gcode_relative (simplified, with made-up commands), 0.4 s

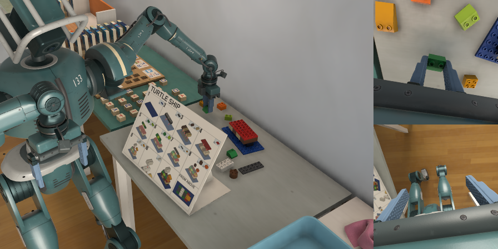R 330 -124 1111, 0 0 -100, 0 -100 0, 110. L 56 689 821, 0 0 -100, 96 -27 0, 31. Base. Camera 1105 -446 1795, -59 57 -57, 69 73 1

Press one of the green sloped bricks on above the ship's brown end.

T2 G91 G1 X109.3 Y-12.5 Z35.7 A0.2 B0.2 C-2.2 S17.9
